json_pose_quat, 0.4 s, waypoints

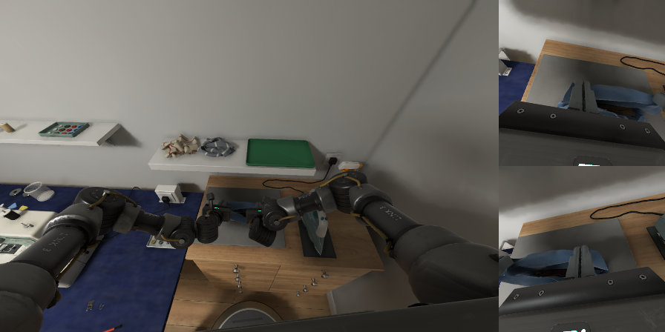R 536 -85 980, 83 -6 -55, -8 -100 0, 2. L 563 75 981, 82 -18 -54, -22 -98 -1, 2. Base. Head -5 45. Camera 131 -7 1645, 70 -6 -71, -9 -100 0
{"right": {"position": [0.536, -0.085, 0.980], "rotation": [0.019, 0.879, -0.034, 0.475], "gripper": 0.002}, "left": {"position": [0.563, 0.075, 0.981], "rotation": [0.049, 0.873, -0.099, 0.475], "gripper": 0.002}, "base": [0.000, 0.000, 0.000], "head": [-0.087, 0.787]}

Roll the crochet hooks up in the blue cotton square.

{"right": {"position": [0.552, -0.087, 0.978], "gripper": 0.003}, "left": {"position": [0.580, 0.072, 0.978], "gripper": 0.003}}
